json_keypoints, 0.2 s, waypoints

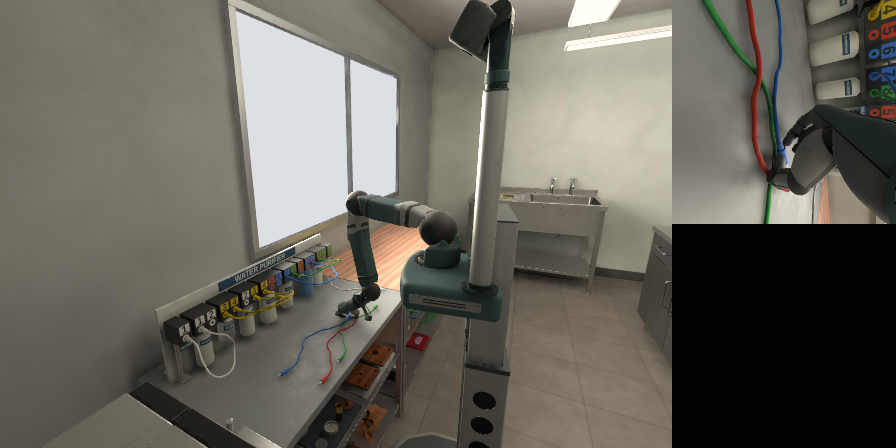R 439 -195 4, 9 -53 -85, 98 18 -1, 9, tips 18 30 107, 18 64 108, 7 44 74. Base. Camera -6 1002 768, 37 -90 -25, -93 -37 -4
{"arm": {"points": [428.7, -131.9, 105.8, 425.3, -197.6, 4.4, 453.6, -192.5, 4.2], "thumb": [18.2, 29.8, 106.8], "index": [17.9, 63.7, 107.7], "middle": [6.6, 43.5, 74.1]}, "base": [0.0, 0.0, 0.000]}

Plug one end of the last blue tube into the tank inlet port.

{"arm": {"points": [428.7, -136.4, 103.9, 422.8, -202.5, 2.5, 455.3, -196.6, 2.1], "thumb": [19.2, 26.1, 109.3], "middle": [6.5, 43.7, 73.9]}, "base": [0.5, 0.0, -0.001]}
